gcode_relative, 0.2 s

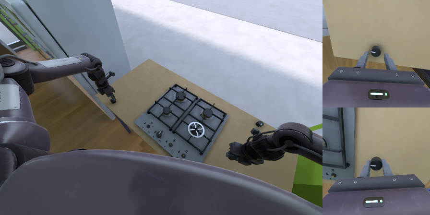R 265 -323 941, 0 0 -100, -25 -97 0, 32. L 524 437 914, 0 0 -100, -43 -90 0, 48. Base. Head 10 58. Camera 124 11 1534, 52 9 -85, 17 -98 0

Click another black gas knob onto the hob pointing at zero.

T1 G91 G1 X34.6 Y41.2 Z7.3 A0.0 B0.1 C-13.5 S22.1
